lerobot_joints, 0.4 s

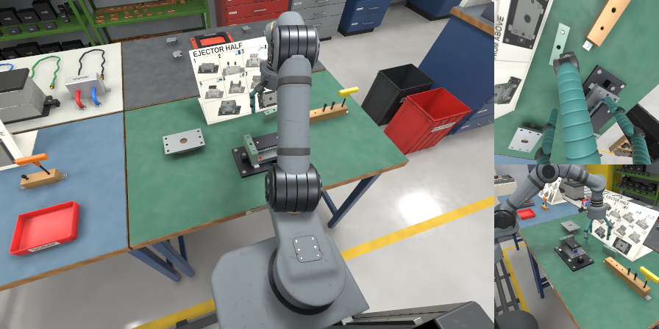R joints 9 9 43 74 -21 74 -23, 638 -163 117, 0 0 -100, -27 -96 0, 127. Torso joints 775. Base. Camera 8 146 748, 54 -18 -82, -31 -95 0
{"j1.pos": 9.3, "j2.pos": 8.5, "j3.pos": 43.2, "j4.pos": 74.1, "j5.pos": -20.8, "j6.pos": 74.0, "j7.pos": -22.9, "grip.pos": 100, "t1.pos": 775.3, "forward.pos": 0.0, "left.pos": 0.0, "turn_left.pos": 0.0}

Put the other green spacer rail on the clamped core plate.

{"j1.pos": 14.4, "j2.pos": 6.2, "j3.pos": 58.4, "j4.pos": 50.9, "j5.pos": -23.9, "j6.pos": 82.8, "j7.pos": -24.5, "grip.pos": 100, "t1.pos": 775.3, "forward.pos": 0.0, "left.pos": 0.0, "turn_left.pos": 0.0}
